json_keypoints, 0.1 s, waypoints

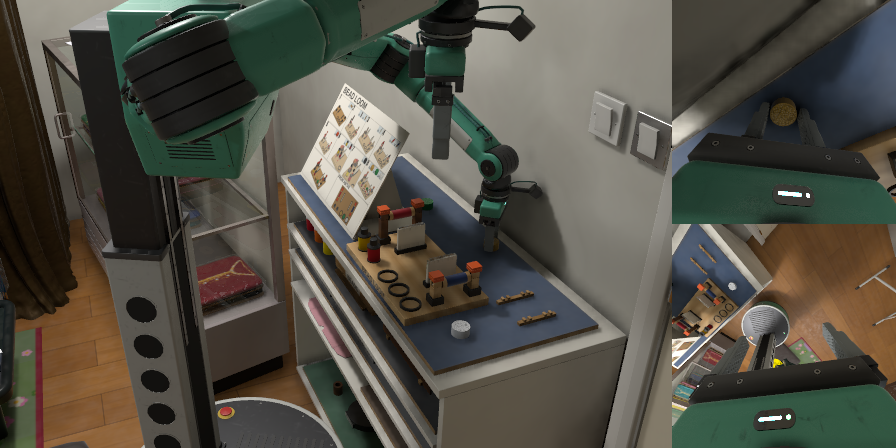R 467 -306 559, 0 0 -100, 0 -100 0, 110. L 606 316 31, 0 0 -100, -26 -97 0, 43. Base. Camera 460 -1191 911, -13 86 -49, 99 14 -2
{"right": {"points": [467.2, -305.5, 678.8, 467.1, -240.5, 558.8, 467.1, -370.5, 558.8]}, "left": {"points": [605.5, 316.2, 151.4, 597.8, 285.2, 31.5, 614.2, 346.4, 31.4]}, "base": [0.0, 0.0, 0.000]}

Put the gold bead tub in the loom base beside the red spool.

{"right": {"points": [467.5, -305.2, 678.8, 467.4, -240.3, 558.7, 467.4, -370.3, 558.8]}, "left": {"points": [606.2, 315.5, 151.4, 599.2, 290.9, 31.2, 613.1, 341.4, 31.5]}}
